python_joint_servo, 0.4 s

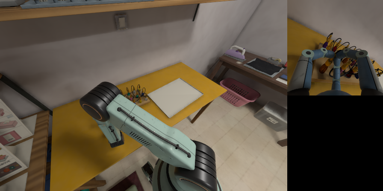R joints -31 53 124 -132 93 -93, 512 127 105, 96 -28 -4, -28 -96 5, 4, tips 0 -11 132, 8 7 132, -4 8 131. Torso joints 266. Base. Head -34 49. Camera 38 166 713, 55 -37 -75, -56 -83 0
arm.servo_j([-0.547, 0.928, 2.156, -2.310, 1.628, -1.627])
arm.gripper.move(0.004)
arm.move_thumb(0.000, -0.011, 0.132)
arm.move_index(0.008, 0.007, 0.132)
arm.move_middle(-0.004, 0.008, 0.131)
torso.move(0.266)
base.move(0.000, 0.000, 0.000)
head.move(-0.594, 0.852)

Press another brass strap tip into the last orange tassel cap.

arm.servo_j([-0.548, 0.939, 2.150, -2.310, 1.620, -1.601])
arm.gripper.move(0.001)
arm.move_thumb(0.000, 0.005, 0.122)
arm.move_index(-0.010, -0.005, 0.115)
arm.move_middle(0.009, -0.006, 0.115)
head.move(-0.593, 0.851)
